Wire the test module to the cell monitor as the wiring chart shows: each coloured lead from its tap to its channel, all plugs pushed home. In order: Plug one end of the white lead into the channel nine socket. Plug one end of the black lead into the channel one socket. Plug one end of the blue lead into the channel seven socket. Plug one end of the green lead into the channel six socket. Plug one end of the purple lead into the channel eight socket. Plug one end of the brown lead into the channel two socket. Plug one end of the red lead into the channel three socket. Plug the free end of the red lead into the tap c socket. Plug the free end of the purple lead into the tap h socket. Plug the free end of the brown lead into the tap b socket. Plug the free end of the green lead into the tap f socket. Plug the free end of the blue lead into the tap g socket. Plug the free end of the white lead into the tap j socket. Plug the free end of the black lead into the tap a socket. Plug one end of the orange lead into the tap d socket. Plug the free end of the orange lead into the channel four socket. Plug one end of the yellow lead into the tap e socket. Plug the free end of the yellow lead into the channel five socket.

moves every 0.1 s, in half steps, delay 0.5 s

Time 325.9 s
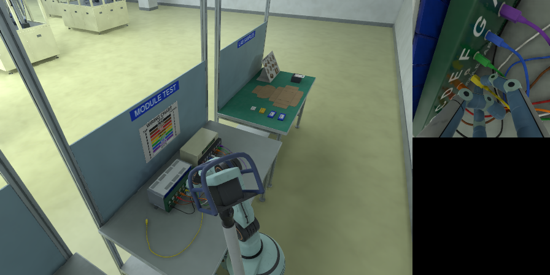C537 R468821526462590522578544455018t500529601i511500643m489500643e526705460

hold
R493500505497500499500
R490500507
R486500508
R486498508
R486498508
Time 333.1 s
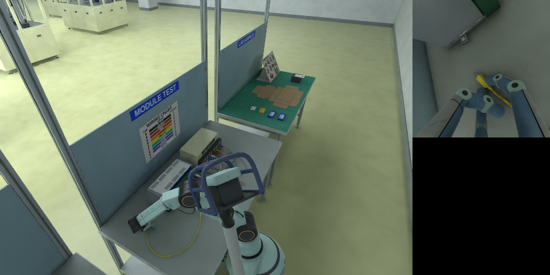C537 R405831475495580560506560420026t500528603i515509646m485509646e479733446

Ri491496500m509497500
Ri483491490m517492490
Rm515493491
Ri486496491m514496491
Ri487501494m513500494
hold
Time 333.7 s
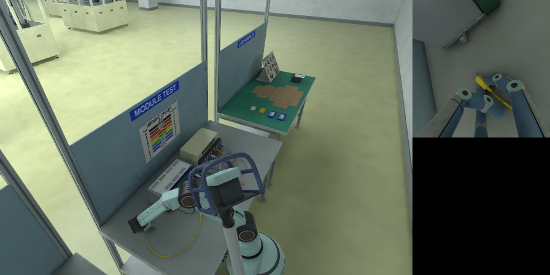C537 R405832476495580560506560420024t500528603i514508647m486508647e479733446

hold
hold
hold
hold
Rt500500498i482494489m518494489
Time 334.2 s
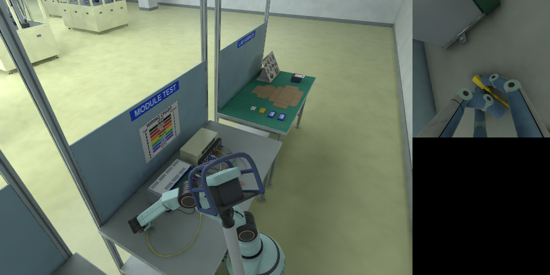C537 R405832476495580560506560420018t500528603i512502644m489503645e479733446

Rt500500499
Ri482495489
Rt500500501i482498490m517497490
Ri482499491
hold
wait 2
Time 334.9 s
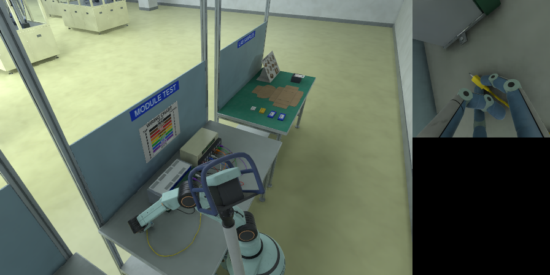C537 R405832476495580560506560420018t500528601i511500644m489501644e479733446

hold
R510476498
R524450496
R545434498499490503500
R562428501500478504500
R573426507501470506500
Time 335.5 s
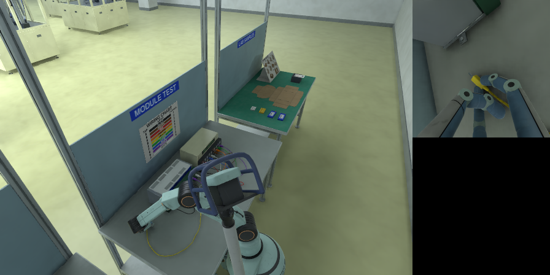C537 R405832476495580560506560420018t500528602i511500643m489500643e479733446

R580430513501468508500
R586440526501468508500
R587450540501472508500
R588464556501478508500
R586478567502482505500
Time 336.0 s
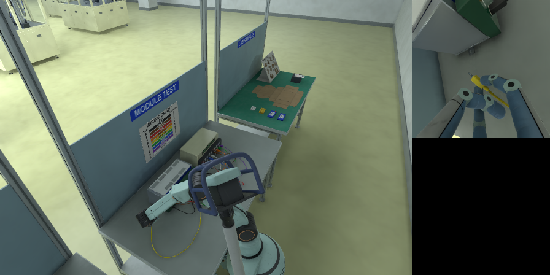C537 R416817476486580559514560421018t500529602i511500643m489500643e492721447

R580490574505486502500
R578496579504490500500
R574500579504494500500
R575502581506494499500
R575502581507496497500
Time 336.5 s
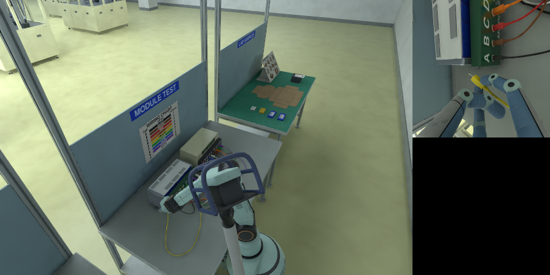C537 R439804486464576554528564428018t500528602i511500643m489500643e526704451

R575500581505498496500
R575500581504498494500
R575500581504498494500
R574498584504500494500
R574498584504500494500
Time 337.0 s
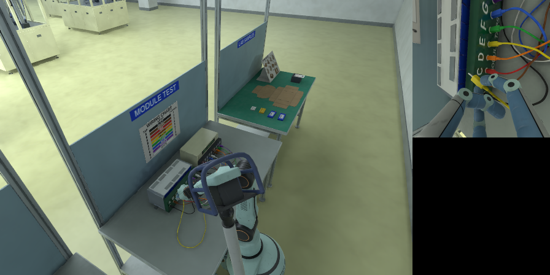C537 R459804508459574554534567434018t500529602i511500643m489500643e543700446

R573498582501498493500
R575498581499496492500
R575498583499494492500
R575498583499494492500
R575498583498492495500
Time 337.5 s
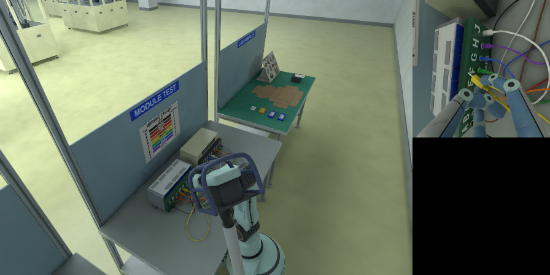C537 R480804530461574555539568438018t500528602i511500643m489500643e541700441

R573498582496490495500
R572500584495486493500
R567506589495484493500
R554516594495478493500
R541526598493474494500
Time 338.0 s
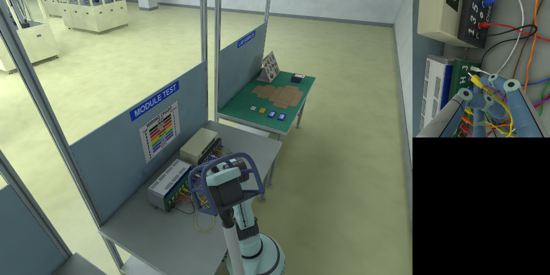C537 R500803552463577552547564439018t500529602i511500643m489500643e534702451

R519538592494470496500
R497548582494468496500
R483552566497476497500
R475552552497486499500
R472544532
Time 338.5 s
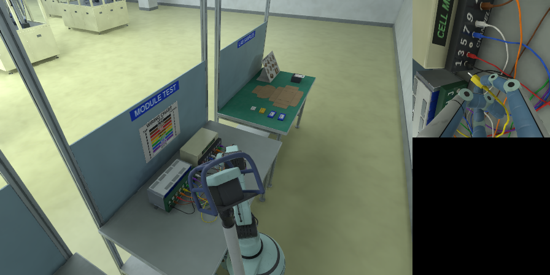C537 R517805576459582540561557445018t500528602i511500643m489500643e534708475

R477536517
R487520506
hold
hold
hold
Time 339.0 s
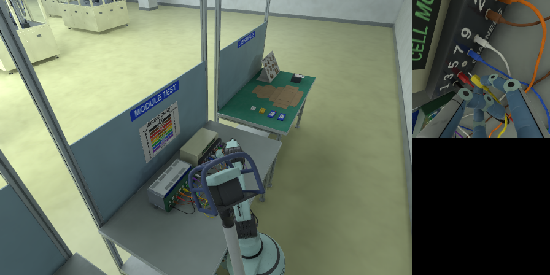C537 R514818594454585526573553456018t500529602i511500643m489500643e537723501

R490498507499496498500
R481496511498492495500
R484498509
R490500507499498498500
R491500504
R491500504
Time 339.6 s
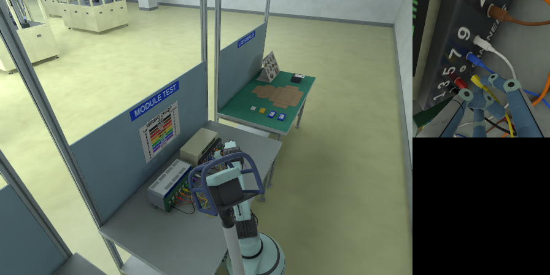C537 R512822596454585527572553456018t500528602i511500643m489500643e536726504

hold
R499498503
hold
hold
hold
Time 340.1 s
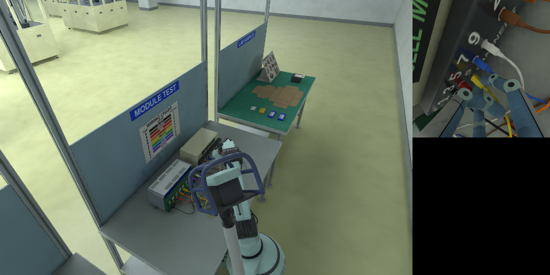C537 R508821598456586524576551458018t500529602i511500643m489500643e535728506

R493502503
R487502506
R485500506499500498500
R486498508
R484498509
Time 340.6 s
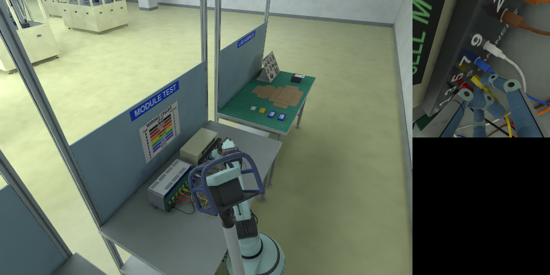C537 R508821598456586524576551458018t500529602i511501643m489500643e535728506

R482500510
R481502511
R481502511
Rt500499498
R487504506
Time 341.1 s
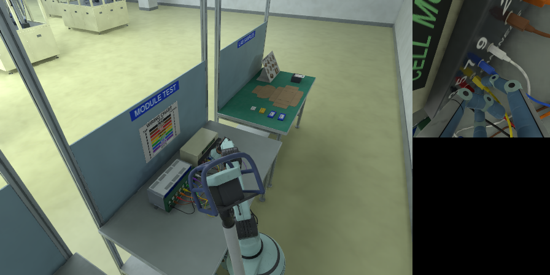C537 R506821599456587524576550458018t500529602i510503644m488503644e534729507

R494506501t500500499
R501508497
R501508497t500500501i483493490
Ri482495491m517495491
hold
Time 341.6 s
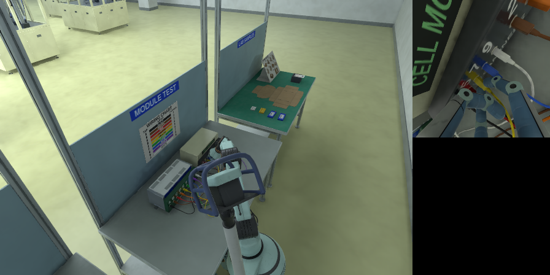C537 R504820600457587524576550458020t500528601i510507644m488507645e533730507

hold
Rt500501501i508505499m492505499
Rt500500499
Ri508504499m492505499
R500504500i509504499m490504499
Ri512505502m487505502
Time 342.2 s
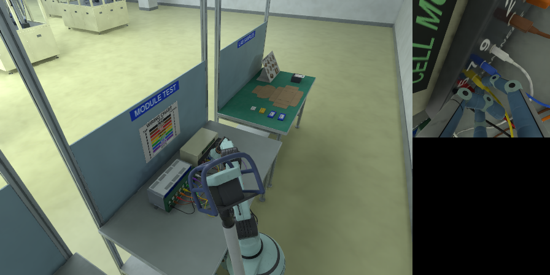C537 R505821600456587524576550458018t500528601i511504644m488503644e533729507

Ri514505504m486504504
Rt500500501i511503505m491500505
Ri506499504m497496503
Rt500501502i502496503m501492502
Ri498494502m504491501
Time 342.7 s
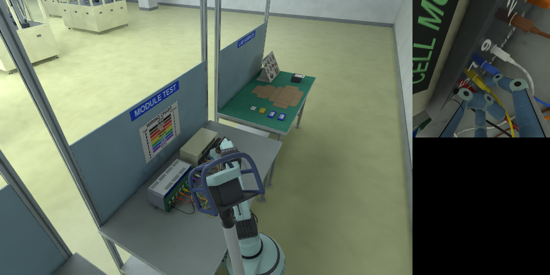C537 R505821600456587524576550458025t500528601i515507641m484507641e533729507

Ri497494502m504491501
Rm502495501
Rm498500501
Ri504498499m494505500
R496502502i508501498m494508499
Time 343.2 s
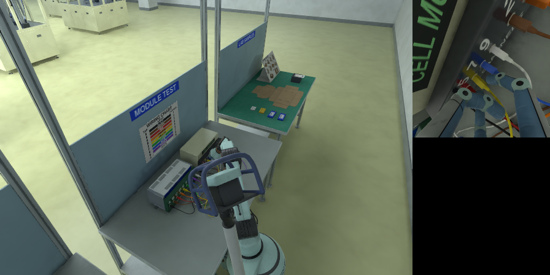C537 R505821599456587524576550458029t500528602i518508643m482507643e533729507

R503484497t500500499i510502498m494509498
R516462491t500499498i509502498m494508498
R541448478t500499499i508504500m496503500
R563442464498500501500i498502503m501499503
R575444456t500500501i492500502m506496502
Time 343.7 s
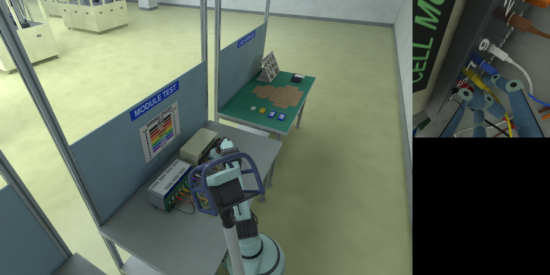C537 R505821600456587524576550458022t500529603i513505644m486502643e533729507

R575452456i491499502m507496502
R550470469i495500502m503499503
R519488488
R502500499
R499500503500500500500m501500500
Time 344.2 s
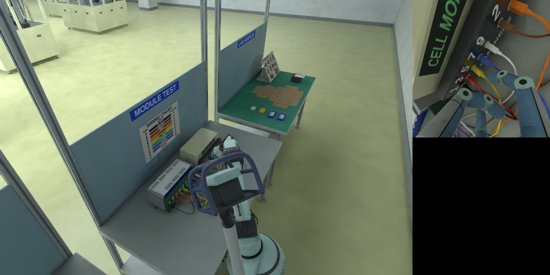C537 R513811595456587524576550458034t500528601i523509643m480511643e536723501

hold
R502498499t500491517i501501500m499500500
R518492490t500458540i511507500m489506500
R535480480t500438539i521513500m478512500
R552470469t500432523i529517500m471517500
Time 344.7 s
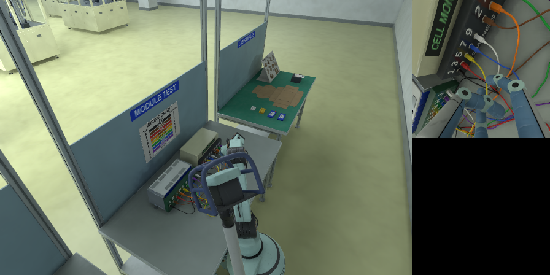C537 R524804589456587524576550458026t500528602i515509646m484509647e540718495

R560466463t500449507i533519500m467519500
R565462463t500454501i534519500m466520500
R565462463t500470501i525514500m474515500
R561466465i515509499m485509499
R554470468t500491499m495503499
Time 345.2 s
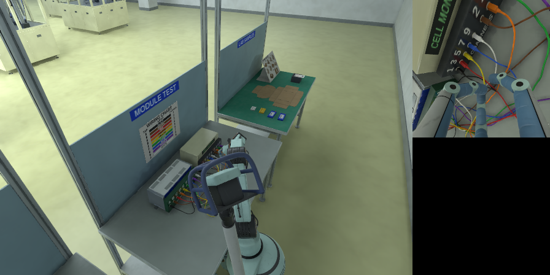C537 R527802587456586524576550458028t500491640i525514647m475514647e541716493

R545476474m499501499
R535480480t500498499
R519488489
hold
hold
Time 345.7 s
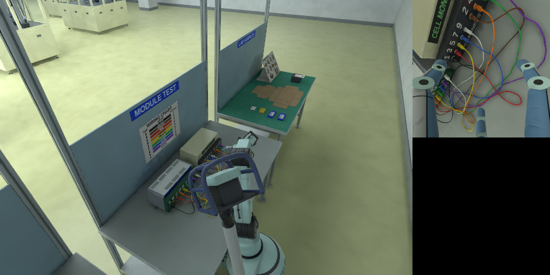C537 R544792577456586524576550458142t500422648i569540647m430540647e545711484

hold
hold
hold
hold
hold
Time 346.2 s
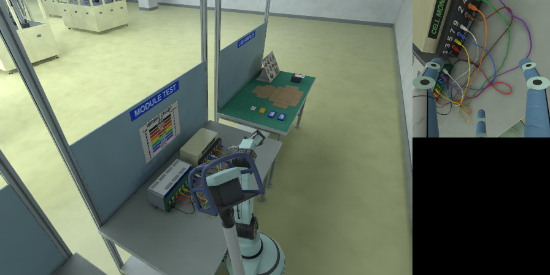C537 R552788572456587524576550458142t500418647i571541647m429541647e547709482

hold
hold
hold
hold
hold
